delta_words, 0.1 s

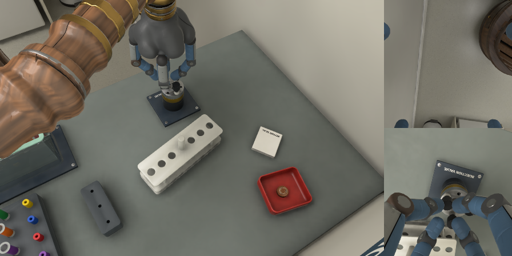R -52 555 472, -1 100 0, 100 1 3, 23, tips 0 -21 179, 21 0 179, 0 21 179, -21 0 179. L -165 578 963, 0 100 -1, -6 -1 -100, 195, tips 0 110 179, 110 0 179, 0 -110 179, -110 0 179. Base. Camera 688, 2 86 50, 100 -2 0

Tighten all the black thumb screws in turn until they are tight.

R right 4 near 2 ccw 22 open 1t500500500i500500500m500499500r500500500 L right 0 tipaway 0 B500500500
